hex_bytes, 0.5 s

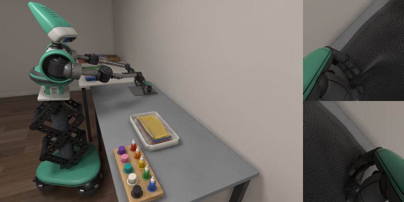R -18 609 1474, 3 100 1, 80 -3 60, 24, tips 15 29 123, 23 68 125, 6 68 125, -10 41 65, -21 39 59. L -106 610 1667, 3 100 0, -98 3 -22, 20, tips 15 -31 123, 23 -66 125, 6 -66 124, -10 -40 64, -21 -38 57. Base. Camera 1446, 2 43 90, 100 -5 0

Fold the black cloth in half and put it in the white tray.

8067F8800800800800BDB8098547F37FE7DF8058007DB7FA8017FA7FF800800800800800800800800800BCE8087A37F87F38247F780481F7F78037F78147FB818804800800800
